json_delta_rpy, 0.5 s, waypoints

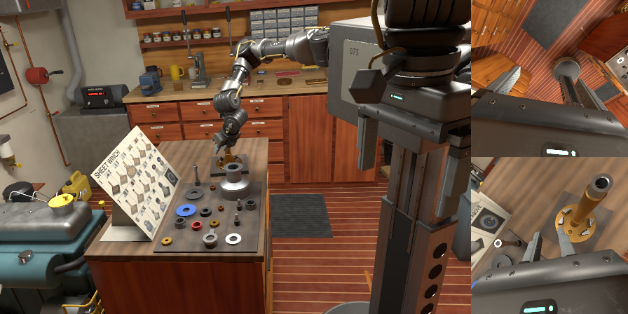R 349 -619 130, 20 -57 -80, -95 -32 0, 32. L 466 429 543, 0 0 -100, 0 -100 0, 110. Base. Camera 772 694 771, -31 -84 -44, -92 39 -9

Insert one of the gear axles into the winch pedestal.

{"right": {"position": {"x": 39.3, "y": 153.6, "z": 49.2}, "rotation": {"roll": 3.4, "pitch": 1.2, "yaw": 33.3}}, "left": {"position": {"x": 0.9, "y": -0.1, "z": -0.3}}}
